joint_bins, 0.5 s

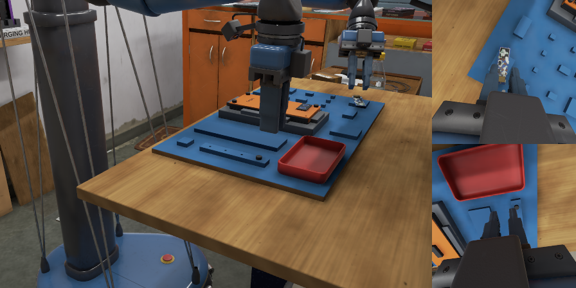R joints -4 19 81 0 -100 4, 553 -178 74, 1 0 -100, 0 -100 0, 18. L joints 15 23 63 36 -84 -88, 600 223 54, 20 -55 -81, -94 -34 0, 21. Torso joints 845. Base. Camera 771 -738 296, -45 79 -40, 86 50 2

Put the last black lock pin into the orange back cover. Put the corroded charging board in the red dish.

138 126 115 128 142 119 50 128 128 129 128 128 128 56 128 128 128 128
